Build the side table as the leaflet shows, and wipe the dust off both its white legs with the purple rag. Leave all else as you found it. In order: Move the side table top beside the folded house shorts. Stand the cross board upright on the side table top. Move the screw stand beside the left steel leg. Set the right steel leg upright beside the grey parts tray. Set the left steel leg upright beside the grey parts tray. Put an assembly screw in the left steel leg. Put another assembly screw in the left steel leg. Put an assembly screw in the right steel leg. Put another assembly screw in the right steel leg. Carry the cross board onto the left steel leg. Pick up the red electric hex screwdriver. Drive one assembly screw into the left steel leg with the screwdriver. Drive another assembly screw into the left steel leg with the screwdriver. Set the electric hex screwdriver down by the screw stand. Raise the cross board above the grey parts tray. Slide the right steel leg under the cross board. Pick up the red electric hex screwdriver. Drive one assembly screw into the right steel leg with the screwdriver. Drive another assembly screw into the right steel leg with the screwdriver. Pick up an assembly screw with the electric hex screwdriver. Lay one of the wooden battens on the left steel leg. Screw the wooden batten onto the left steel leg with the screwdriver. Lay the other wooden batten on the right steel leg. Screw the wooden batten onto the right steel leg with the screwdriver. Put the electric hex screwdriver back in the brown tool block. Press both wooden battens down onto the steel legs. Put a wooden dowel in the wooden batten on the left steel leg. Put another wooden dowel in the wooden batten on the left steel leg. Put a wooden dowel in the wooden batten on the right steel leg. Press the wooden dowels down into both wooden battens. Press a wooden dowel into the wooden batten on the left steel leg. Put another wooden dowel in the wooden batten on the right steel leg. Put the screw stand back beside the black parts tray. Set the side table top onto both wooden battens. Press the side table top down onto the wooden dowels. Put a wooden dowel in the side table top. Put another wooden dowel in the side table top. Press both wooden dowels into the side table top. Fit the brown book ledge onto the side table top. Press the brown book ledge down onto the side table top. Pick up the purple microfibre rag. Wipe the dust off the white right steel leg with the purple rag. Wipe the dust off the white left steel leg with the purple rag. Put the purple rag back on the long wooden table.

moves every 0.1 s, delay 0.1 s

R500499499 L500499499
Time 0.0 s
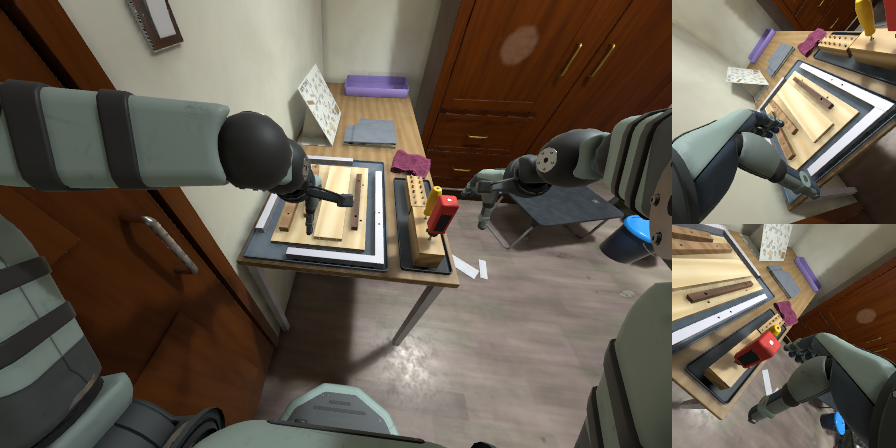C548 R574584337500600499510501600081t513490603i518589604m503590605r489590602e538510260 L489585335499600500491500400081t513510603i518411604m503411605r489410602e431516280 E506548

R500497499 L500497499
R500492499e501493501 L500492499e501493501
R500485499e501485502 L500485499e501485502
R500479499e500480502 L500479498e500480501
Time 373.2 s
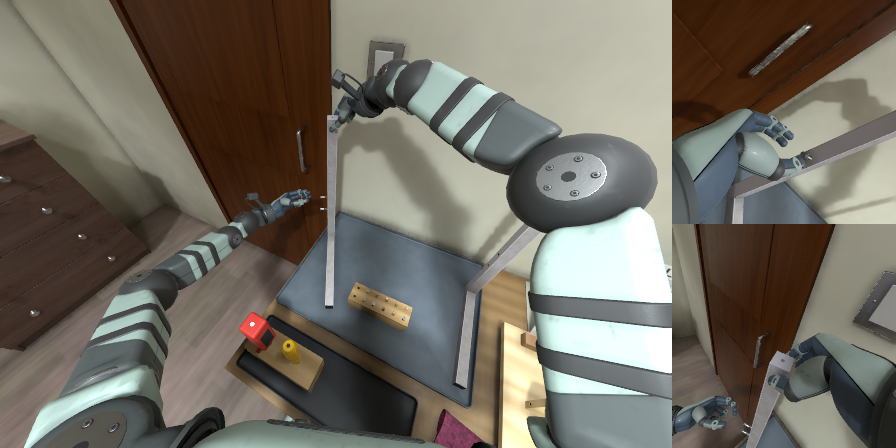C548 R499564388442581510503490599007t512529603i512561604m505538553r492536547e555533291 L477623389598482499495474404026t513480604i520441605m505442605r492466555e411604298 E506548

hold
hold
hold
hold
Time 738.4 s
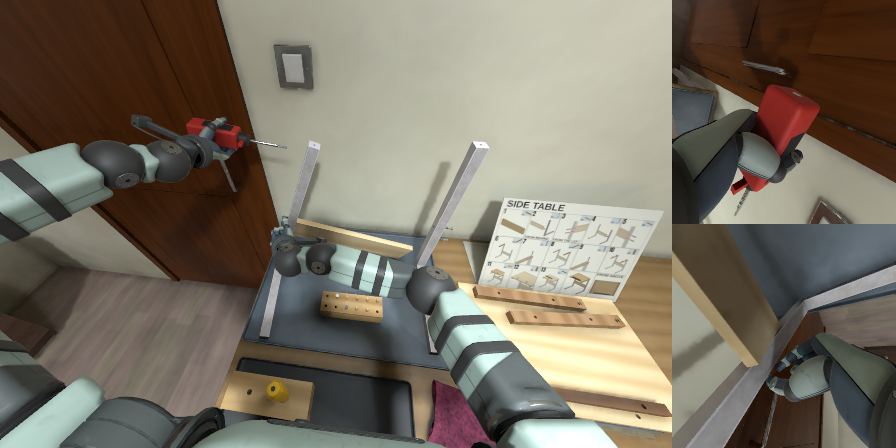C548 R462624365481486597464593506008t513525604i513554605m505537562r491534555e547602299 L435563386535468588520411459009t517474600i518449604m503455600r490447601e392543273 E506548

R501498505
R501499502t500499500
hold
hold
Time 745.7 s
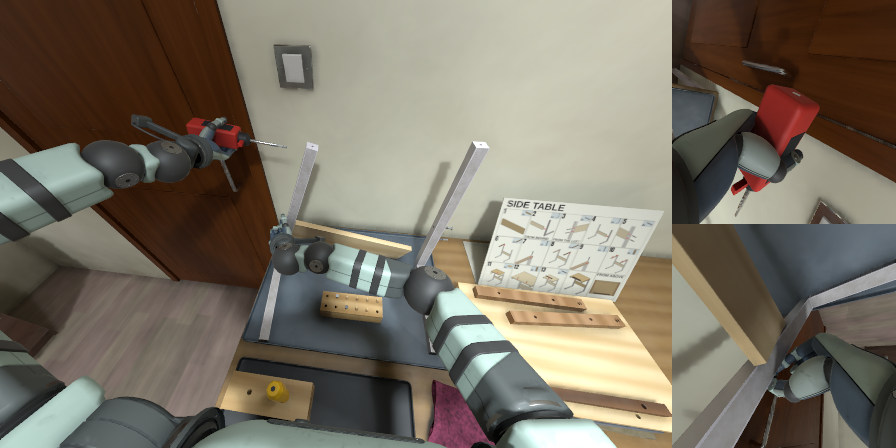C548 R461623364481486597464593506005t513524604i513548605m505537562r491534555e546602299 L435563386535468588520411459009t518473600i518449604m503455600r490447601e392543273 E506548

Ri501495500
Rt500505499i500496498
Rt500510498i501493497m500500497r500500498
Rt501510498i501494497
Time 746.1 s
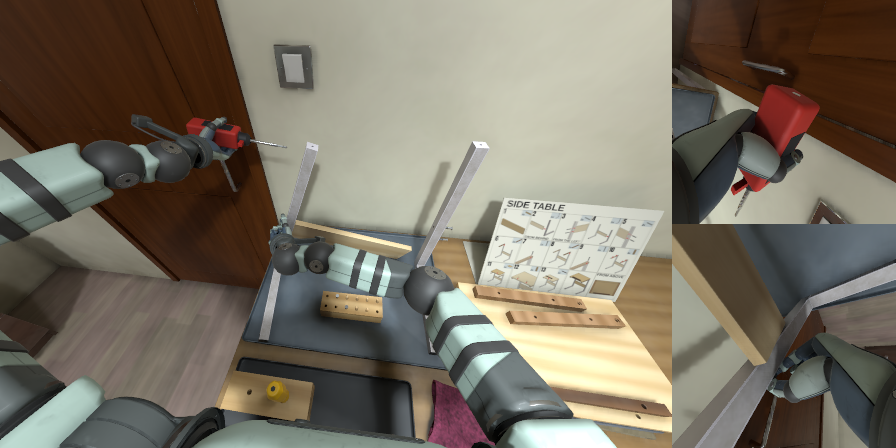C548 R461623364481486597464593506003t512524604i514543605m505537562r491534555e546602299 L435563386535468588520411459009t518473600i518449604m503455600r490447601e392543273 E506548

Rt501511498i501494498r500500497
Rt502510498m500500497
Rt502509498i501494498r500500498
Rt502505499m500500497r500500498
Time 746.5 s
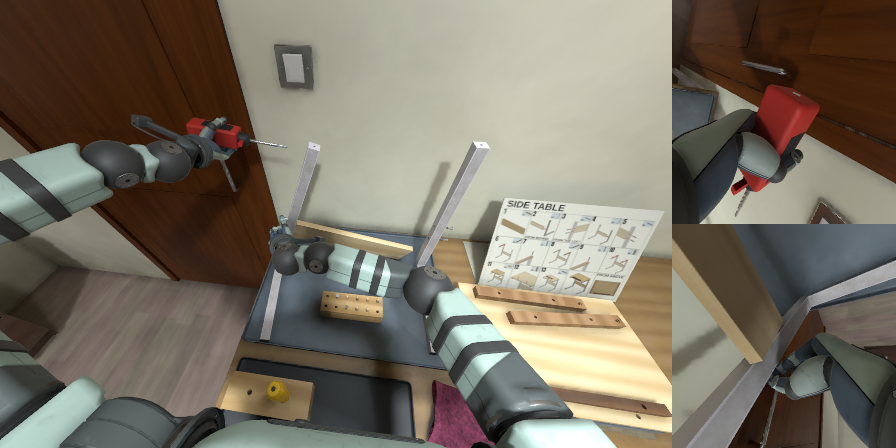C548 R461623364481486597464593506000t512531604i515539604m505537558r491534552e546602299 L435563386535468588520411459009t518473600i518449604m503455600r490447601e392543273 E506548

Ri500497499r500501498
Rt501505499
Rt501506499
Rt501507498i501496498
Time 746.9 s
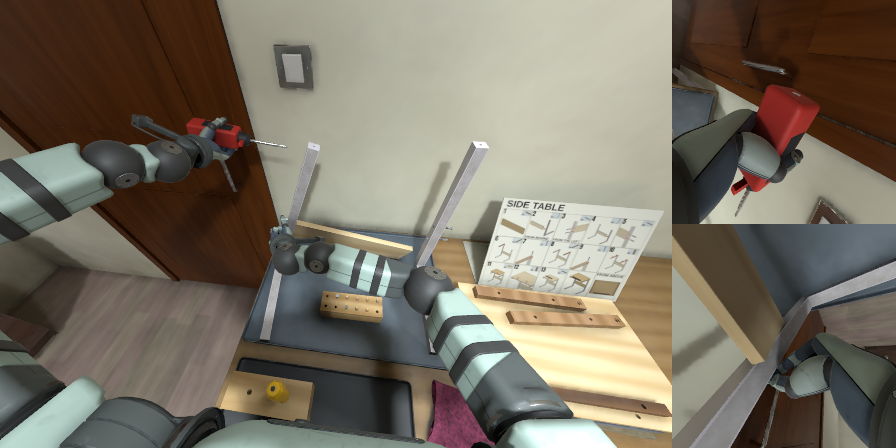C548 R461623364481486597464593506000t512531604i514540604m505537556r491535550e546602299 L435563386535468588520411459009t518474600i518449604m503455600r490447601e392543273 E506548

Rt502507498i501495498m500500499r500501499
Ri501494498m500501499
Rm500501499r500500499
R501499496i501494498r500500499
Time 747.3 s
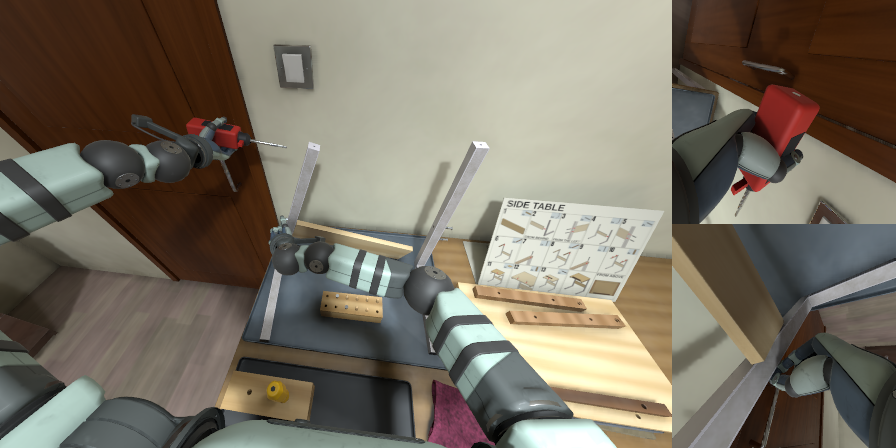C548 R461623364481486597464593506000t512532604i515541605m505537555r491536549e546602299 L435563386535468588520411459009t518473600i518449604m503455600r490447601e392543273 E506548

R498497486t501501500i500501500m500499501r500499501
R496496477t501491500i499513501m500499504r500499504
R500496473t500486501i498520501m500500505r500499505
R506496472t500487500i498518500m500500505r500500505 Lt502465483m501501500
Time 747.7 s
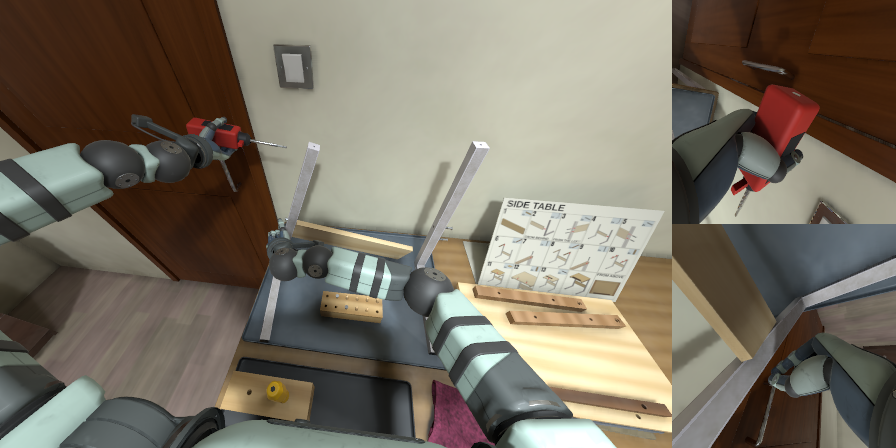C548 R460623359481486597464593506000t512530604i514543605m505537556r491535550e546603299 L435563386535468588520411459009t518474600i518449604m503455600r490447601e392543273 E506548

R509496472t500492500m500500502r500499503
R508496475m500500502
R506498485 Lt503465482m500503499
R502499494
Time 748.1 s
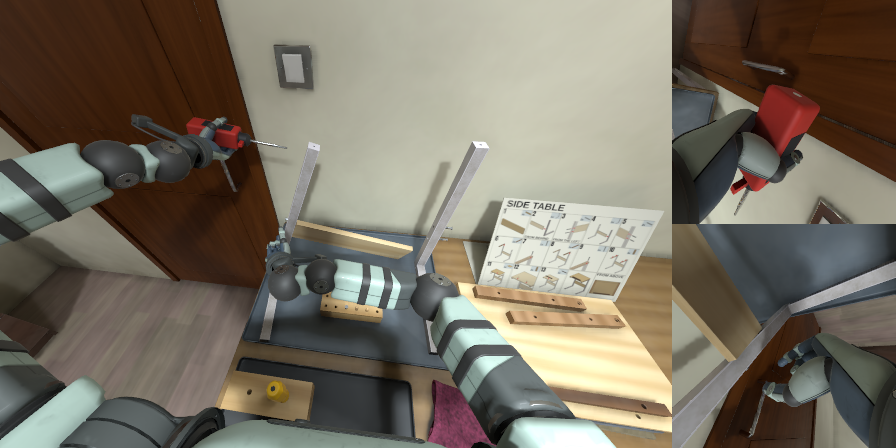C548 R462621347480486597463593506018t512518604i512561605m505537561r491534555e550607298 L435563386535468588520411459009t517474601i518449604m504454601r490447601e392543274 E506548

Rm500500501
hold
Ri500501500
Rt500497501i500505501m500500505r500500501
